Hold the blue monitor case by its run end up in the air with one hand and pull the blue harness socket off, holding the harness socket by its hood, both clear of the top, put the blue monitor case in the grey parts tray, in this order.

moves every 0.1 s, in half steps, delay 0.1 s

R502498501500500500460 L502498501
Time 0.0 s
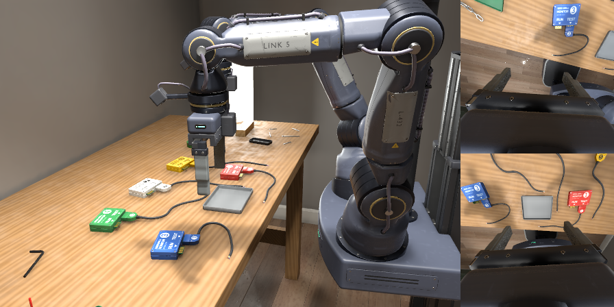C520 R491570505500600500520500598110e558514545 L489573417500600500520500598110e567510410

R501500498501500503460 L501500503500498500500
R497504495500500506460 L499504504500494500500
R493508489502498513500 L494510506500486500500
R487512483503496522460 L488516511500476500500
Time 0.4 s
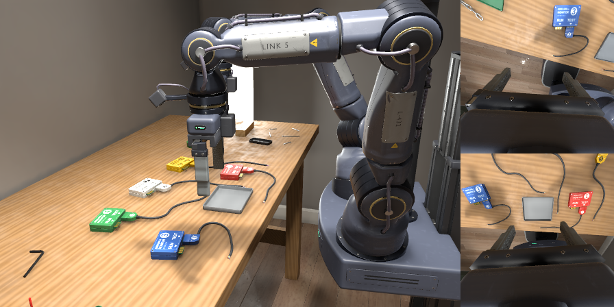C520 R490571504497600500520500598087e558514545 L488573417500600500517500598110e567510410

R483516475504496531470 L484522516500470500500
R478518471504496537500 L481526519500464500500
R477518469506494538500 L479526518499462502500
R475520468505494540500 L477528518499460502500
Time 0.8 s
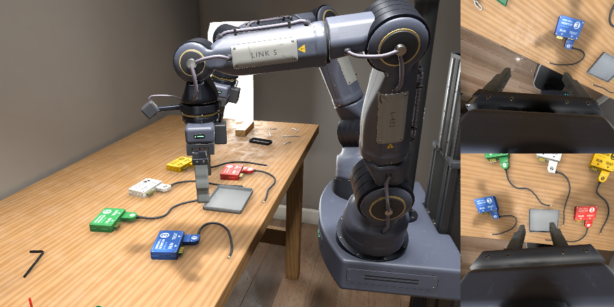C520 R486575498475597503517501599050e562512544 L484578420501600500494500600110e562511411

R475518468505494540500 L477528518500460500500
R475518468505494540500 L479530518500460500500
R477518467505494540500 L479528518499462502500
R479518468506496538500 L479528518499462502500
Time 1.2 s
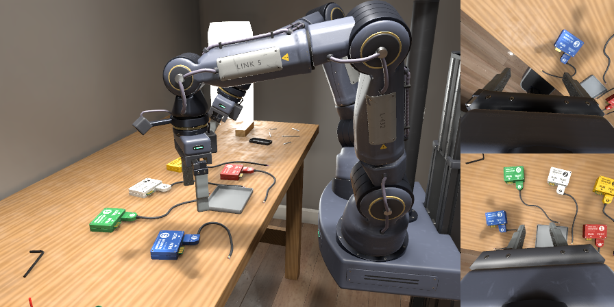C520 R480579491449586505512501599050e566511541 L479585423500600500466500594110e556512412

R482514471506496534500 L476528519500460500500
R484510478504496527500 L477528518500460500500
R492506487502496518500 L477528518500460500500
R497502495501498511500 L478528520501462503468
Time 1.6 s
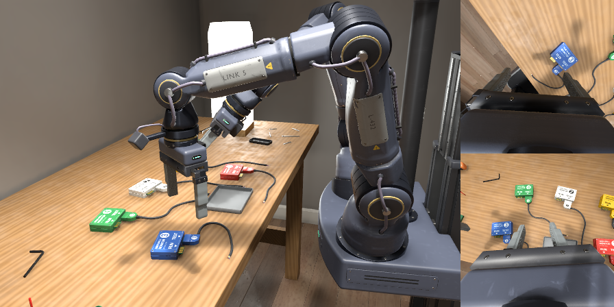C520 R476582486432573506509500600050e567510534 L474591427501600500441501581110e550513414

L478528520501462503500
L479528518500460500500
L477528518500460500500
L476528519499462502500
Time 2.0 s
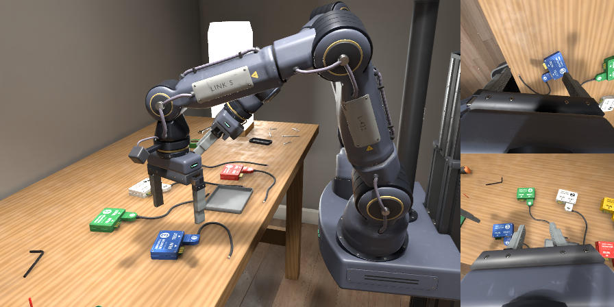C520 R476582485429571506509500600050e568510533 L469597430501600500421500561106e543515416

R502498501 L477532518499460502500
L477534518500460500500
L479536518500462500500
L479540518499462502500
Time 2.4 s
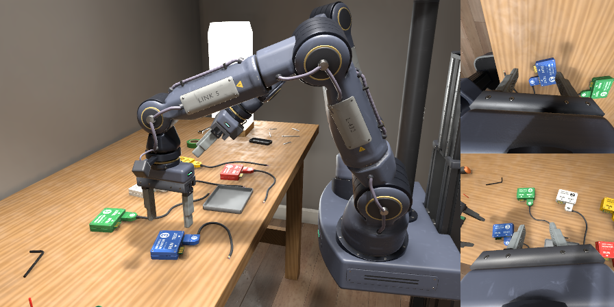C520 R476582485429571506509500600050e568510533 L464604434500600500407500536078e536517420

L481540519499464502500
L482534515500468500500
L488522511500478500500
L494512506499488502500
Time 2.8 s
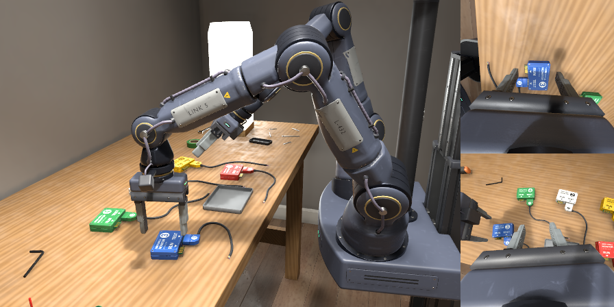C520 R476582485430571506509500600050e568510533 L460612437500600500401500515078e530520423

L499504504499494502500
hold
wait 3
L504498501
R504498501 L504496501
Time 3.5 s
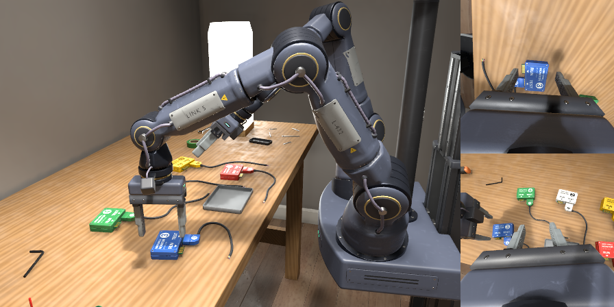C520 R476582485430571506509500600050e568510533 L459614438500600500400500508078e529521425

R505496504 L504496501
hold
R504498501
R502500501
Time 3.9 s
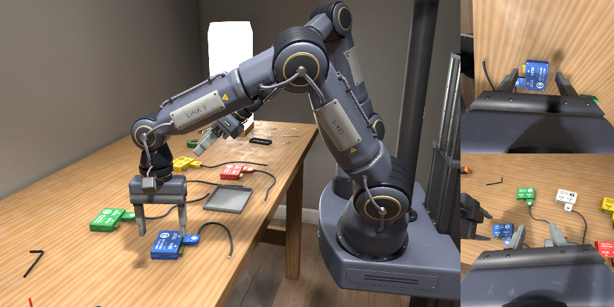C520 R476582485430571506509500600050e568510534 L459613438500600500400500509078e529520424

L502500501
L502506501
L502516501
L502528501
L502536501
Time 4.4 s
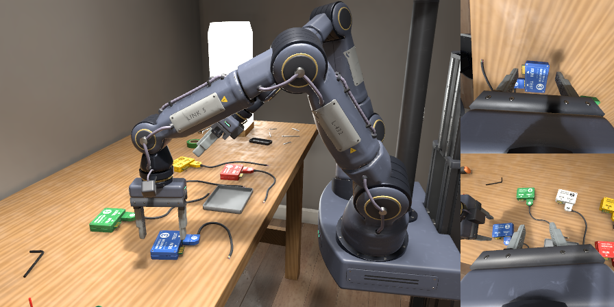C520 R476582485430571506509500600050e568510534 L459616438500600500400500509078e528521425

L502538501
L504534501500500500460
L502522501502500501460
L502510501502500501460
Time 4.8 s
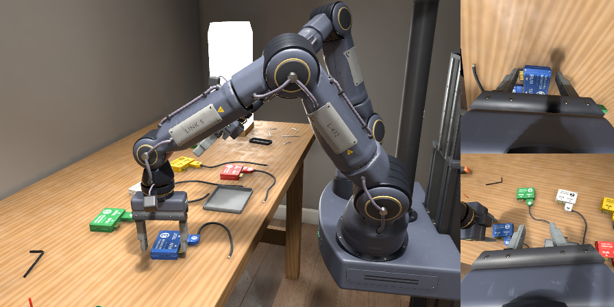C520 R476582485430571506509500600050e568510534 L459623437500600500400500508078e525523425

L502502501
L504500501500502500460
L504498501498500499460
L502498501498500499490
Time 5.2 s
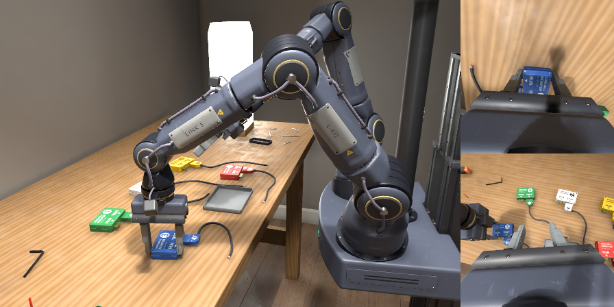C520 R476582485429571506509500600050e568510534 L459624437500600501400500509059e525523425

L502500501500500500490
L502500501500500500490
hold
hold
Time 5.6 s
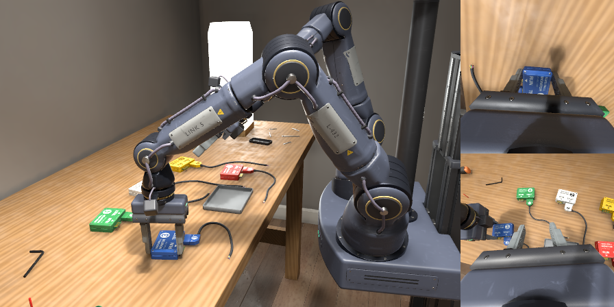C520 R476582485430571506509500600050e568510534 L459624437500600501400500509059e525523425

hold
R503498499 L502492501
R501500492 L500482500
R496500473 L496462501
R491502453 L487444500
R485504427 L477426499
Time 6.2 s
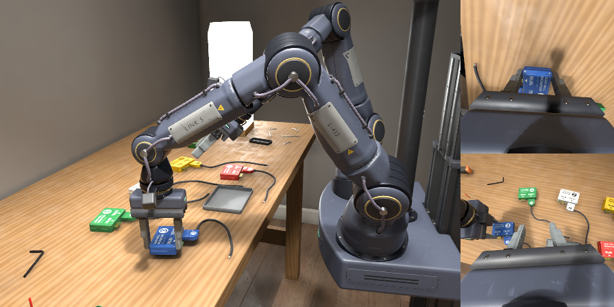C520 R475582482430571506509500600050e567510532 L459620437500600500400500509059e526523425

R480506409 L466416499
R477506395 L461412497
R477508395 L461418497
R476512408 L469432498
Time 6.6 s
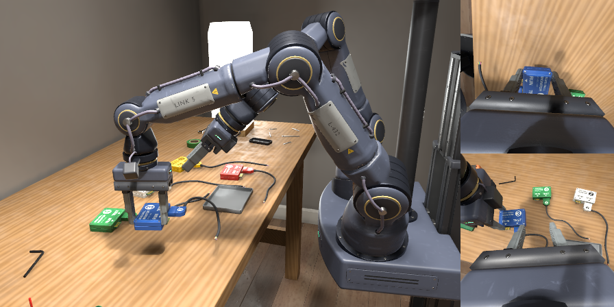C520 R471584462430571506509500600050e560515519 L451603436500600500400500509059e526522426

R476516428 L478452501
R479516455 L489472501
R484514478 L496486501
R492508493
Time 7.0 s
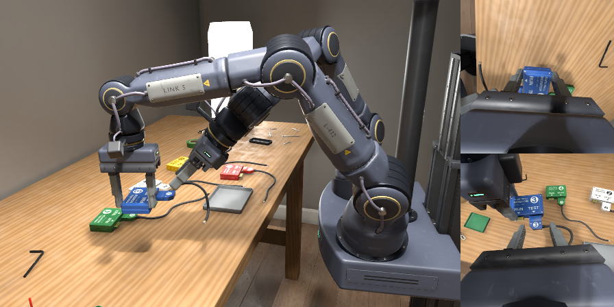C520 R466587449430571506509500600050e554523506 L447595436500600500400500509059e524523427

R496504499
L504498501503500499500
hold
R502498501502500501500 L502498501500500500500
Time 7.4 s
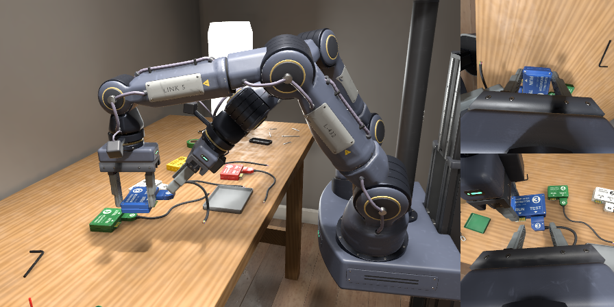C520 R465589448430571506509500600050e553525504 L447594436500600501400500509059e524524427

hold
R504498501500500500500
R503498503
R501498503
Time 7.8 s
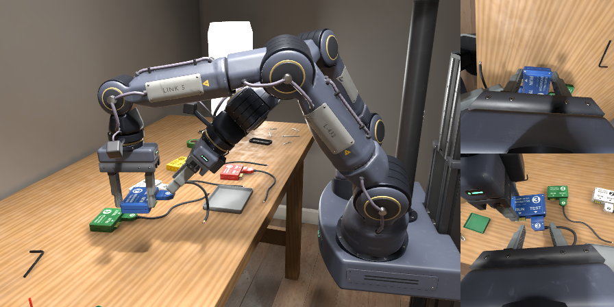C520 R465588448430571506509500600050e553525504 L447595436501600500400501509059e524524427

R497502501
R495504503
R488510504
R486512504
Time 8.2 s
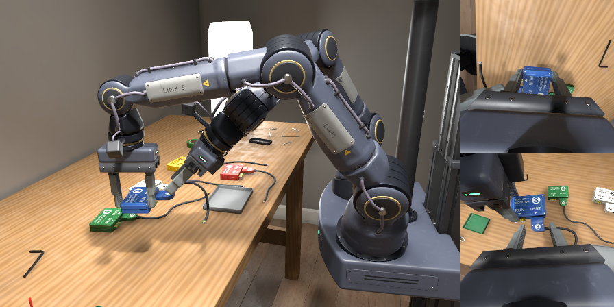C520 R464589448430571506509500600050e552525504 L447595436501600500400501509059e524524427

R484516503
R487512502500500500460
R492508504500500500460
R497504503500500500460
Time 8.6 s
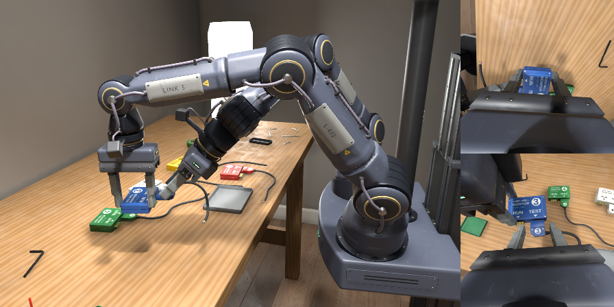C520 R461592449430571506509500600050e550528503 L447595436501600500400500509059e524524427

hold
R502500501500500500464
hold
hold
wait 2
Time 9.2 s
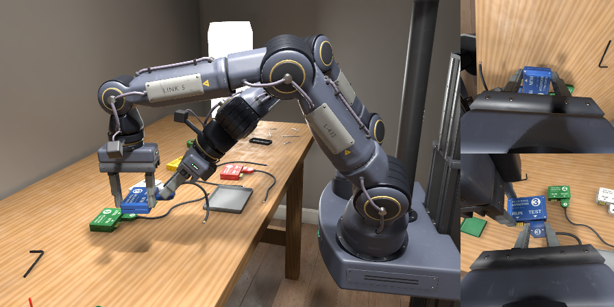C520 R460593449430571507509500600030e549528503 L447595436500600500400500509059e524524427

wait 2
R506498502
R508498501
R515498501
R522498499
R530498498
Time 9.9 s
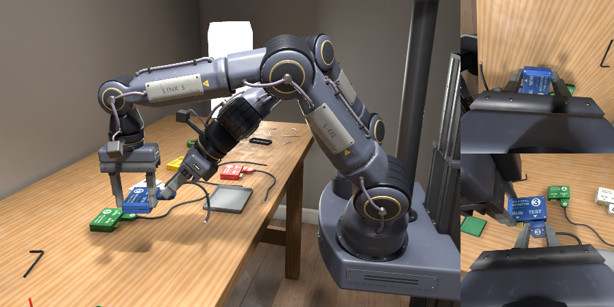C520 R461593449429570507509500600030e550528503 L448595436502600501401502510059e524524427

R537498498499500497500
R539498496
R542498495
R526494498e504494508
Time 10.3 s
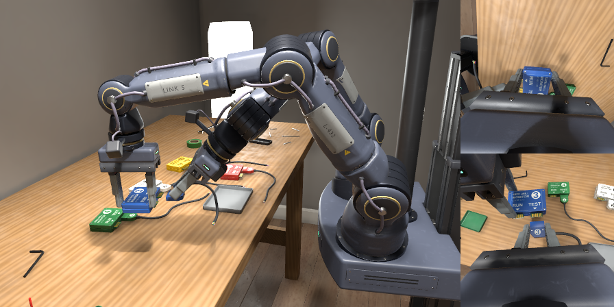C520 R466593448429571506509500600030e553525503 L447594436501600500400501509059e524524427

R517500499
hold
hold
hold
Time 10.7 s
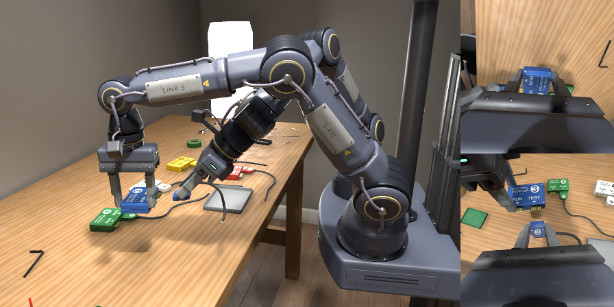C520 R469593448430571506509500600030e554524504 L447595436501600501400501509059e524524427

R501508503
R501520503
R499542502501500498500
R497560501499500496500
R495580503
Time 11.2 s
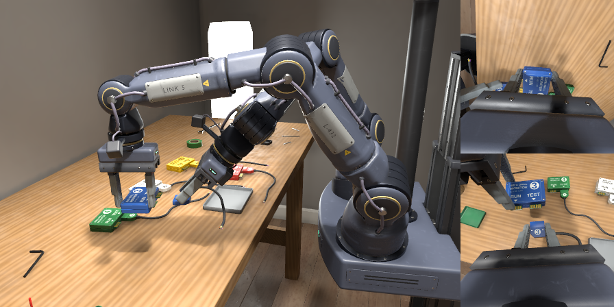C520 R469597448430571506509500600030e553525503 L447594436501600501400501509059e524524427

R497586503499500497500
R499584502499500497500
R499572502499500497500
R499552502
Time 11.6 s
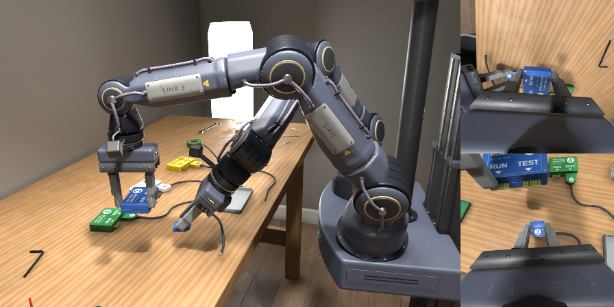C520 R468613448432573506509500600030e549531498 L447595436501600501400501509059e524524427

R501538503
R504522501
R504512501500500500523
hold
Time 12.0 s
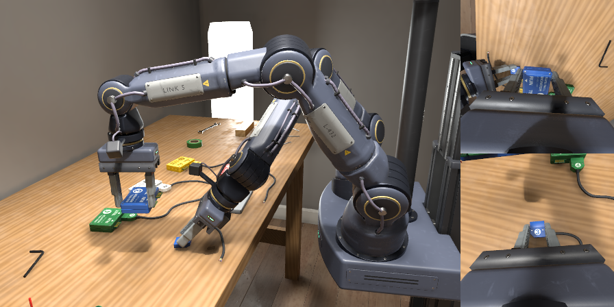C520 R467624448433574506509500600030e548535494 L447595436501600501400501509059e524524427

hold
hold
hold
hold
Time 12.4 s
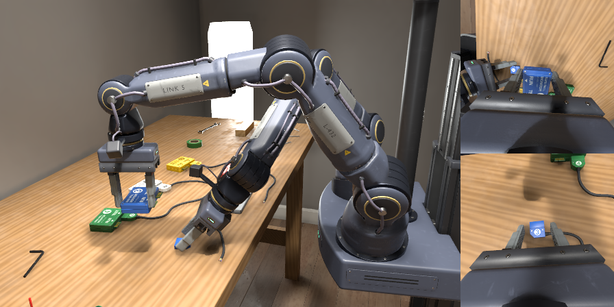C520 R467624448433574506509500600053e548535494 L447595436501600501400501509059e524524427

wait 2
R506490502
R510482501
R519468506
R528458518501500498500
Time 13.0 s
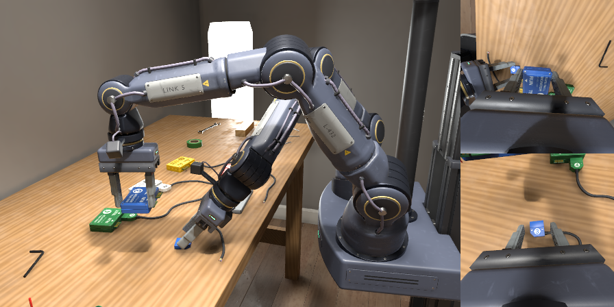C520 R469622448433574506509500600053e548534495 L447595436501600501400501509059e524524427

R533452541499500496500
R534456562498500493540
R532464585499502491540e513450579
R534472600499502489540 L503498503
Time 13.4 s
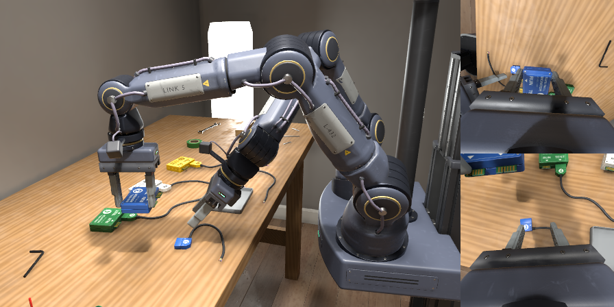C520 R475613458435576505509501600053e553525503 L447594436501600501400501509059e524524427

R534476606500502487540 L509500511
R534476611498502487540 L518502521
R533476608498502489531 L533508541
R532476610499502489500 L548514558
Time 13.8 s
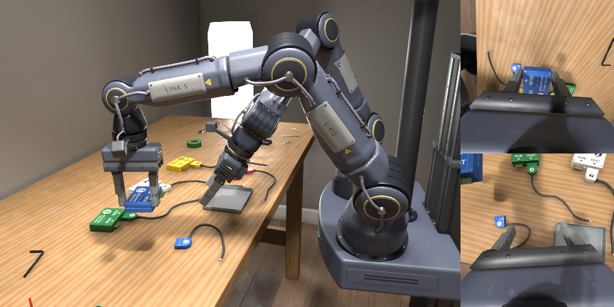C520 R480609477441581505510500600094e557516522 L448595438501600500400501509059e525523427

R533476608500504487500 L559518575e530480506
R533474608498504487500 L566520586501502503500
R533474608498502487500 L569522589
R533476608499502489500 L569520589
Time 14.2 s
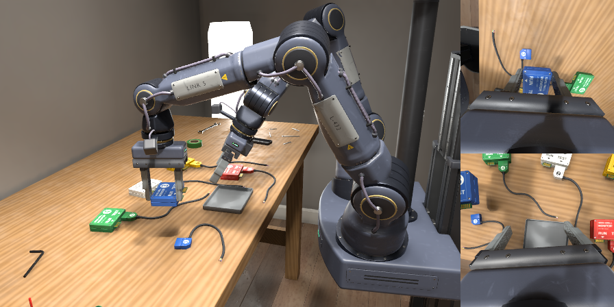C520 R487603502449586505512501599110e565511541 L461600455499600500400499510059e531518429

R534476606499502489500 L568522586
R532476604500502487500 L568522586500502500500
R533474608500502487500 L569524589
R532476606499502489500 L567524584
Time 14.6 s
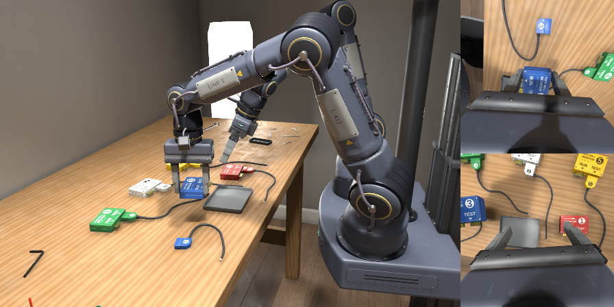C520 R494598524456590505513500599110e577509556 L474605473499600500401499510059e536515433

R532476604498502489500 L560526577502500501500
R532478599499502489500 L555528569
R526480585499502489500 L549532561502502501500
R519484561 L542528550
